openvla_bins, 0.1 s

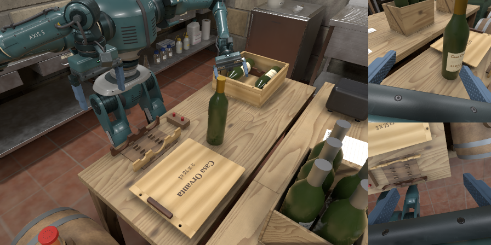R -216 -74 669, 1 78 63, -64 49 -59, 110. L 202 -193 1054, 6 82 -57, -96 19 18, 110. Base. Camera 1537, 0 -77 -63

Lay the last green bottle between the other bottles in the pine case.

128 128 128 128 128 128 255 118 140 120 116 126 143 255 128 128 128
